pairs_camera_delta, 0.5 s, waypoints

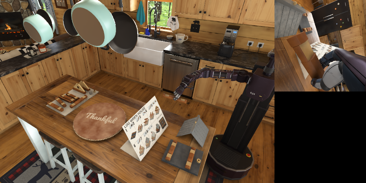R 332 57 1530, -51 68 53, -35 39 -85, 30, tips 12 18 104, 20 60 105, 5 60 106, -9 36 47, -18 35 43. Base. Camera 2043, -1 -82 -58

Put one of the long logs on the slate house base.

position x=-1 y=+1 z=-1 rotation rx=+0.0 ry=+0.0 rz=-0.1 grip=-15 thumb thumb_x=+0 thumb_y=+12 thumb_z=-3 index index_x=-1 index_y=-6 index_z=-1 middle middle_x=+0 middle_y=-5 middle_z=-2 ring ring_x=+0 ring_y=+0 ring_z=+0 little little_x=+0 little_y=+0 little_z=+0 | base forward=-6 left=+31 turn_left=-0.3
